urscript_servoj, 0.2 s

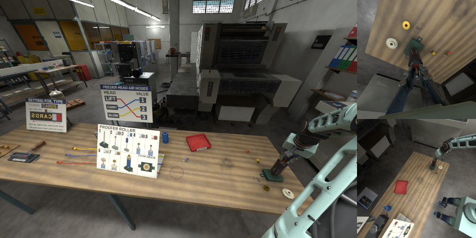R joints 52 32 15 98 -15 32 11, 491 -392 183, 27 -22 -94, 65 76 1, 17. Torso joints 435. Base. Camera 8 145 730, 82 9 -56, 11 -99 0
servoj([0.9102, 0.5583, 0.2670, 1.7084, -0.2546, 0.5512, 0.1974])
rq_move(223)
set_torso([0.435])
set_base([0.000, 0.000, 0.0000])

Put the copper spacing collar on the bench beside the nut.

servoj([0.9152, 0.5414, 0.2734, 1.7031, -0.2467, 0.5723, 0.1905])
rq_move(255)
set_base([0.000, 0.000, 0.0002])
